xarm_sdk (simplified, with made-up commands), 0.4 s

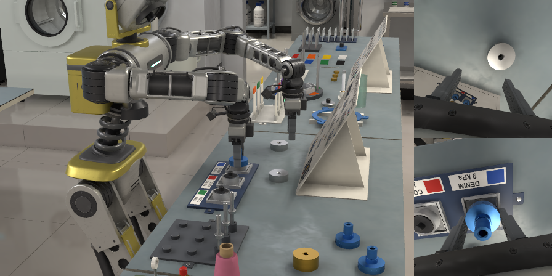R 319 114 860, 0 0 -100, -11 99 0, 56. L 441 323 887, -1 0 -100, -21 98 0, 76. Base. Camera 768 -1701 1567, -27 91 -32, 96 28 -2
right.set_servo_cartesian([318.9, 114.4, 859.6, 180.0, 0.1, -173.5])
right.set_gripper_position(435)
left.set_servo_cartesian([441.3, 322.9, 886.7, 179.8, -0.2, -167.9])
left.set_gripper_position(585)
base.move(0.0, 0.0, 0.0)

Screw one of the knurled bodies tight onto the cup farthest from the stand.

right.set_servo_cartesian([316.8, 115.1, 859.7, 180.0, 0.0, -222.4])
right.set_gripper_position(389)
left.set_servo_cartesian([441.2, 323.0, 887.0, 179.8, -0.3, -167.9])
